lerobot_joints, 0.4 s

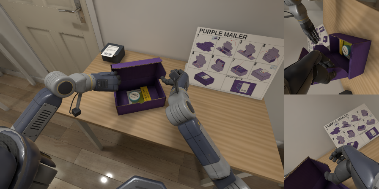R joints 15 23 -56 107 -30 -65 117, 560 -4 958, 68 60 -43, 68 -73 6, 40, tips 15 20 124, 21 75 126, 4 74 125, -13 74 122, -27 77 110. L joints 84 48 -82 117 66 -57 -81, 493 231 928, 77 14 -63, -13 99 6, 0, tips 16 -38 124, 23 -52 126, 4 -50 126, -13 -48 121, -28 -49 109. Torso joints 531. Base. Head 12 52. Camera 106 17 1385, 60 13 -79, 21 -98 0
{"right_j1.pos": 14.5, "right_j2.pos": 22.5, "right_j3.pos": -56.4, "right_j4.pos": 106.6, "right_j5.pos": -29.8, "right_j6.pos": -64.6, "right_j7.pos": 117.2, "right_grip.pos": 42, "right_thumb_x.pos": 15.2, "right_thumb_y.pos": 19.5, "right_thumb_z.pos": 124.2, "right_index_x.pos": 21.1, "right_index_y.pos": 74.5, "right_index_z.pos": 125.6, "right_middle_x.pos": 4.1, "right_middle_y.pos": 74.4, "right_middle_z.pos": 125.3, "right_ring_x.pos": -12.9, "right_ring_y.pos": 74.5, "right_ring_z.pos": 121.6, "right_little_x.pos": -27.1, "right_little_y.pos": 76.6, "right_little_z.pos": 109.5, "left_j1.pos": 84.2, "left_j2.pos": 47.9, "left_j3.pos": -82.4, "left_j4.pos": 117.3, "left_j5.pos": 65.8, "left_j6.pos": -56.9, "left_j7.pos": -80.9, "left_grip.pos": 0, "left_thumb_x.pos": 15.7, "left_thumb_y.pos": -38.5, "left_thumb_z.pos": 123.9, "left_index_x.pos": 22.7, "left_index_y.pos": -52.0, "left_index_z.pos": 125.6, "left_middle_x.pos": 3.5, "left_middle_y.pos": -50.2, "left_middle_z.pos": 125.8, "left_ring_x.pos": -12.6, "left_ring_y.pos": -48.5, "left_ring_z.pos": 121.2, "left_little_x.pos": -27.7, "left_little_y.pos": -48.9, "left_little_z.pos": 108.7, "t1.pos": 531.1, "forward.pos": 0.0, "left.pos": 0.0, "turn_left.pos": 0.0, "pan.pos": 12.0, "tilt.pos": 51.9}

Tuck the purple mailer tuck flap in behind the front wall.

{"right_j1.pos": 33.7, "right_j2.pos": 22.8, "right_j3.pos": -60.4, "right_j4.pos": 107.2, "right_j5.pos": -0.1, "right_j6.pos": -46.3, "right_j7.pos": 89.6, "right_grip.pos": 42, "right_thumb_x.pos": 15.1, "right_thumb_y.pos": 19.7, "right_thumb_z.pos": 124.2, "right_index_x.pos": 21.1, "right_index_y.pos": 74.3, "right_index_z.pos": 125.6, "right_middle_x.pos": 4.2, "right_middle_y.pos": 74.2, "right_middle_z.pos": 125.0, "right_ring_x.pos": -12.9, "right_ring_y.pos": 74.5, "right_ring_z.pos": 121.6, "right_little_x.pos": -27.3, "right_little_y.pos": 75.9, "right_little_z.pos": 109.7, "left_j1.pos": 84.0, "left_j2.pos": 48.0, "left_j3.pos": -82.3, "left_j4.pos": 117.3, "left_j5.pos": 65.8, "left_j6.pos": -57.0, "left_j7.pos": -80.7, "left_grip.pos": 1, "left_thumb_x.pos": 14.0, "left_thumb_y.pos": -56.6, "left_thumb_z.pos": 116.8, "left_index_x.pos": 20.5, "left_index_y.pos": -40.7, "left_index_z.pos": 120.8, "left_middle_x.pos": 4.2, "left_middle_y.pos": -46.7, "left_middle_z.pos": 123.5, "left_ring_x.pos": -11.9, "left_ring_y.pos": -46.0, "left_ring_z.pos": 120.3, "left_little_x.pos": -27.7, "left_little_y.pos": -48.8, "left_little_z.pos": 108.7, "t1.pos": 530.6, "forward.pos": -0.1, "left.pos": 0.0, "turn_left.pos": 0.0, "pan.pos": 12.0, "tilt.pos": 51.9}
